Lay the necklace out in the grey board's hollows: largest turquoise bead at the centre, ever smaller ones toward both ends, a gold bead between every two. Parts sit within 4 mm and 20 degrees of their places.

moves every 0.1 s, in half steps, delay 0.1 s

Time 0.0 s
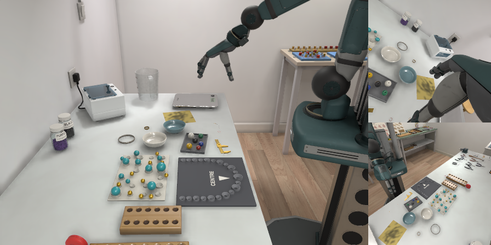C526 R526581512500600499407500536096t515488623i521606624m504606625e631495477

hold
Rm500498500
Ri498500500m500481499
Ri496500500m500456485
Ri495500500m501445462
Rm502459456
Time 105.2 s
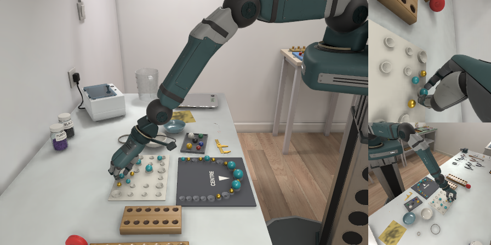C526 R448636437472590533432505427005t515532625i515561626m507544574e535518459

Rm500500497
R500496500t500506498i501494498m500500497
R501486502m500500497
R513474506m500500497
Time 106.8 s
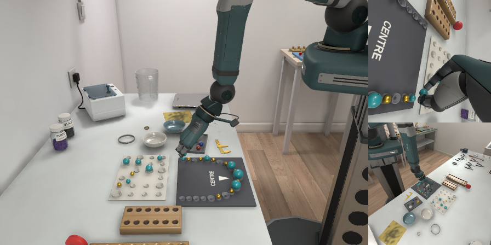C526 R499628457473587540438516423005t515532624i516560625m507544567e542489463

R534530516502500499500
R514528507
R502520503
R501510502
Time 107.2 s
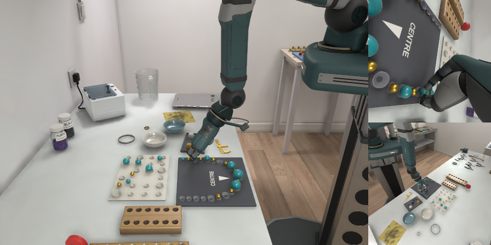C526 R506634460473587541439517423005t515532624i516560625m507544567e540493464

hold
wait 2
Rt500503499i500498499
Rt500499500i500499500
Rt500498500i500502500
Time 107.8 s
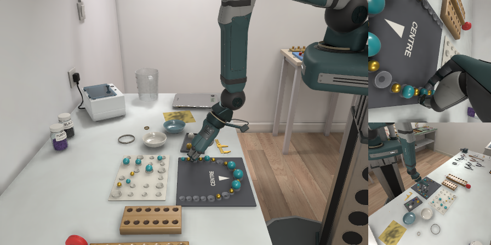C526 R506635460473587541439517423005t515532624i516560625m507544567e539494464

Rt500497500i500503500
hold
Rm500500501
R500494500i499502500m500499503
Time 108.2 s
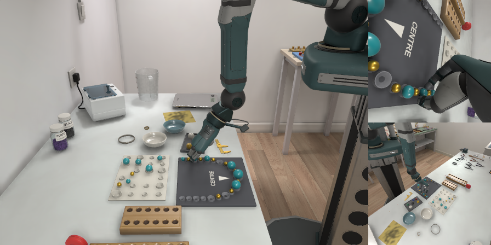C526 R506635460473587541439517423009t515529624i516563625m507544567e539494464

R500486500m500500505
R488476496497504499500i500501500m499500505
R469466489492510498500m499500504
R450468485488516496500
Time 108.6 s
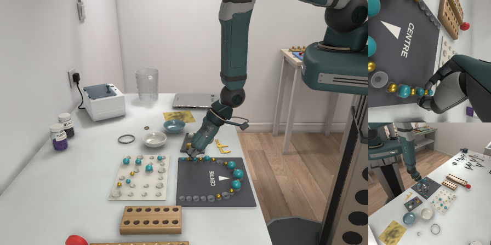C526 R505632460473587541438517423011t515529624i515565625m507543571e540492464

R436480479483524497500m500500502
R431488478479528497500
R434494479479528497500
R436498479480528494500
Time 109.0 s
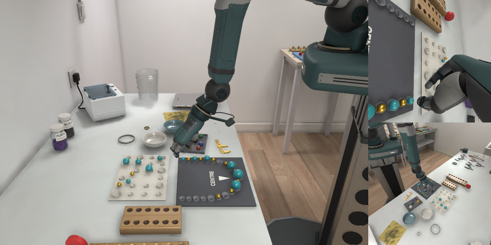C526 R493627455482593533426510433010t515529624i516565625m506543574e542489464

R439500480480530494500
R440500482479530497500
R440500482479530497500
R439502480479530497500
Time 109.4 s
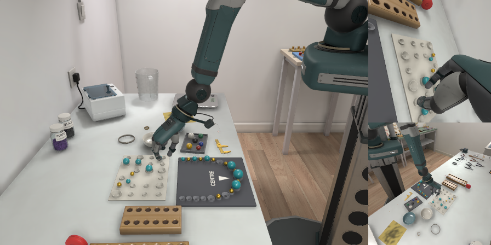C526 R479627450492597521413504450011t515529624i516565625m506543574e540493465

R436502479479528497500
R437504481481526496500
R440504482483522497500
R451504484487516499500
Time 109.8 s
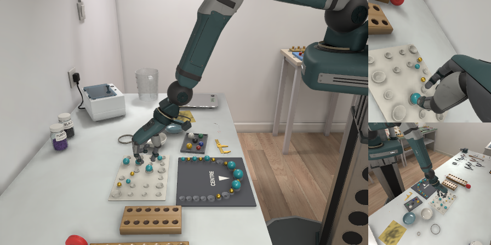C526 R466628446499600507405501470011t515529624i516565625m506543574e537500464

R467504490493510500500
R482502495496506501500
hold
hold
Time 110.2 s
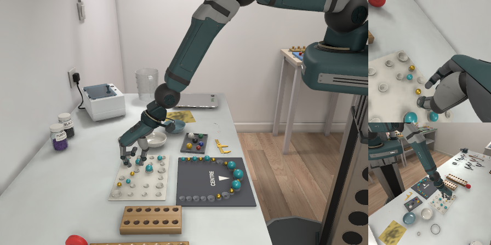C526 R458629443500600500402500478011t515529624i516565625m506543574e536505464

R500500500
hold
R496504498
R491510497
R488520496
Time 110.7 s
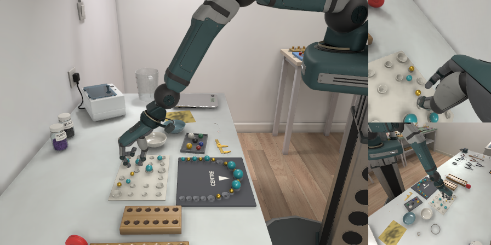C526 R458629442500600500402500479011t515529624i516565625m506543574e536506464

R491532497
R496532498
R497522499
R498510501
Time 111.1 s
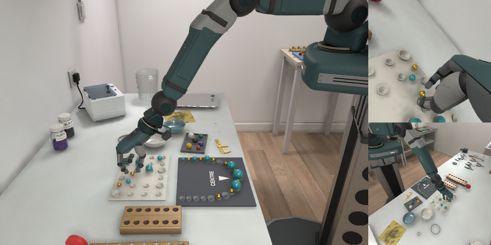C526 R456635442500600500402500478011t515529624i516565625m506543574e535512463

hold
hold
hold
Rt500505500i500496500
hold
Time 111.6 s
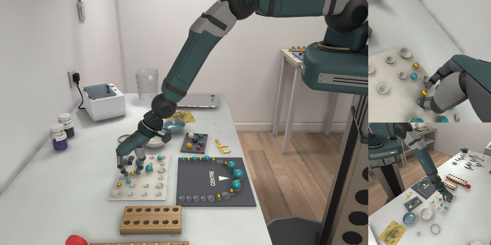C526 R455636442500600500402500478010t515529624i516565625m506543574e535514464

Rt500505500i500496500
Rt500504500i500496500
Rt500504500i500496500
Rt500501500i500499500
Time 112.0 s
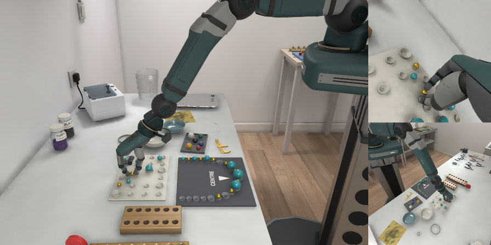C526 R455636442500600500402500478003t515534625i516560625m506543574e535514464

Rt500503499i500497499m500500499
Rt501504498i501496498m500500497
R502496499t500506498i501494498
R502486499i501495499m500500497
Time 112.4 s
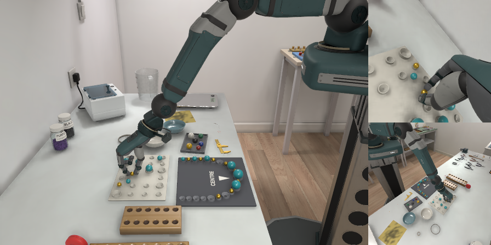C526 R455636442500600500402500478002t515535624i516559625m506543572e535514464

R512474492501496502500m500500497
R530466483503492501500m500500497
R552468470504486502500t501505499m500500497
R574476459508480505500
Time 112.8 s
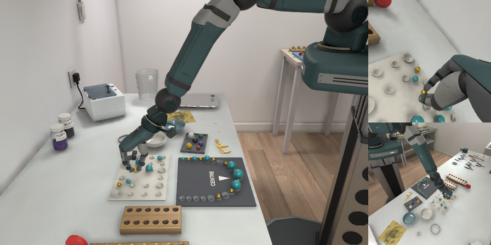C526 R460631439499600501403499474001t515535624i516559626m506544569e536507462

R588484452509474506500
R593490449509472506500
R595494448510470505500
R596498446512468507500
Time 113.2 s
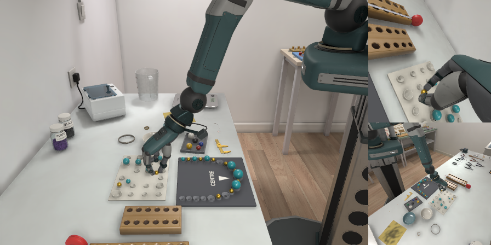C526 R479627429493600507410497456002t515535624i516559626m506544568e541497456

R595502445510466508500
R595504445510466508500
R590510448509470506500
R580518455506474506500
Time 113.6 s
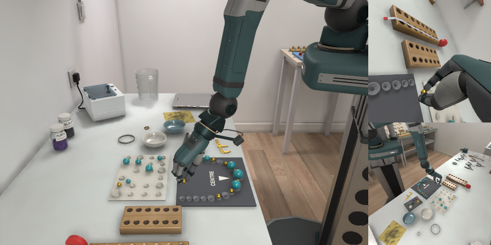C526 R499628419484598512425496434001t515535624i516559626m506544568e547492447

R561524465504480502500
R536530479501488502500
R518528491
R507518496
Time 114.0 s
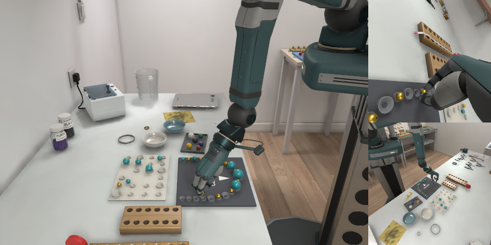C526 R510633413480597512434496425001t515535624i516559626m506544568e550495439

R502508496
hold
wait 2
Rt500503499i500498499
Rt501500500i500499500
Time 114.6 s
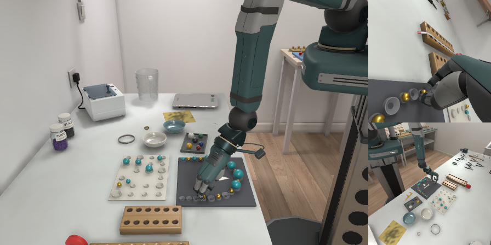C526 R510635412480597512434496425001t515535624i516559626m506544568e549497438

Rt500498500i500502500
Rt500496500i500504500
Rt500496500i500505500
Rm500500501
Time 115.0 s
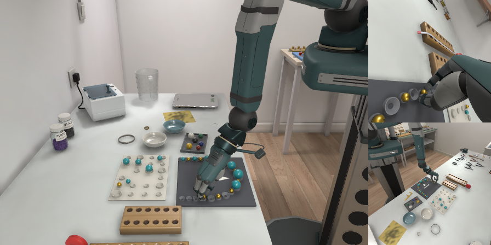C526 R510635412481597512434496425005t515533624i516561626m506544568e549497438

Rt500498500i499502500m500500502
hold
R498494501m500500502
R498484501m500500502
R487474506499504498500m500500502
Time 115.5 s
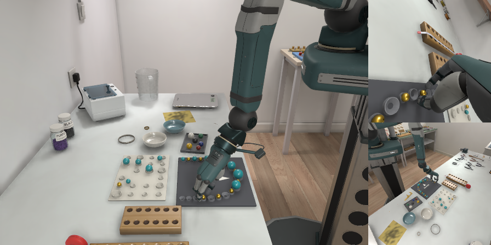C526 R510635412480597512434496425010t515530624i515565626m506543570e549497438

R467466512497512495500m500500502
R445468522493522493500m500500502
R426478529490528492500m500500502
R418490532489532490500m500500502
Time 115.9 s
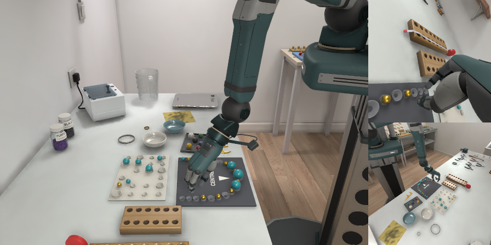C526 R504628415484598511427496432010t515530624i515565626m507543572e549492442

R418496532486534490500
R419498534486534490500
R419500534486534490500
R418500535486534493500
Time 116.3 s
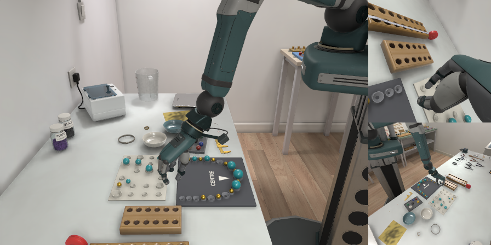C526 R486627421494600504412497452010t515530624i515565626m507543574e544494450

R416504536486532493500
R418504535488530493500
R425504532490526495500
R439504528491520497500
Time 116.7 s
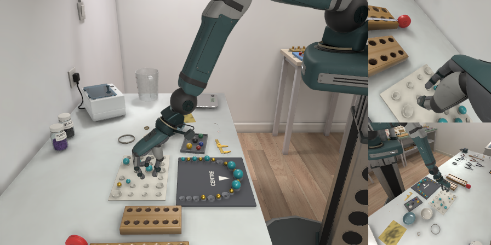C526 R469628427501600494403500475010t515530624i515565626m507543574e539501456

R460504519494512499500
R479502511497506499500
hold
R498500501
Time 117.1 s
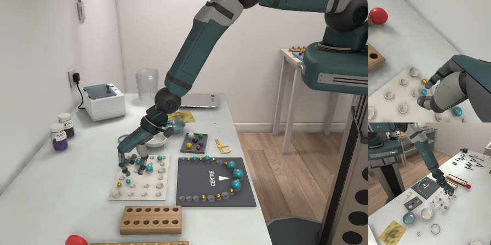C526 R459629431502599490401501486010t515530624i515565626m507543574e537506459

hold
hold
R493502504
R487504506500502500500
R481516508
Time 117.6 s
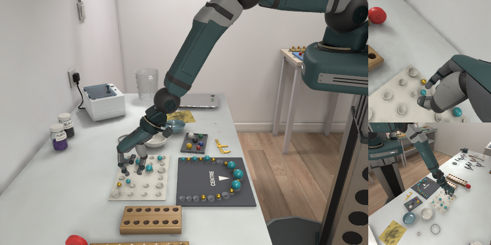C526 R458629431502599490401501486010t515530624i515565626m507543574e537507459

R478526510500502500500
R484528508
R495526503
R500518500
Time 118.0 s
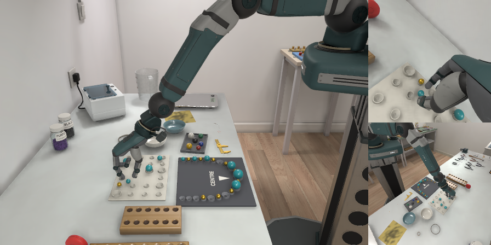C526 R454633433502599490401501488010t515530624i515565626m507543574e536513460

R500510500
R503504501
R507500500
R509500499
